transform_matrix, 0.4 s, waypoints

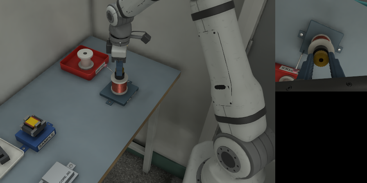R 489 -297 118, -1 0 -100, -30 95 0, 29. Base. Camera 188 480 821, 20 -69 -70, -94 -33 5
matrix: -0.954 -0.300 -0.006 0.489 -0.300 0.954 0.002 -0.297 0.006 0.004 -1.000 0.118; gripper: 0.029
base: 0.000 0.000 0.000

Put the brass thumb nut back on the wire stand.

matrix: -0.928 0.373 -0.007 0.489 0.373 0.928 0.006 -0.297 0.008 0.003 -1.000 0.119; gripper: 0.000
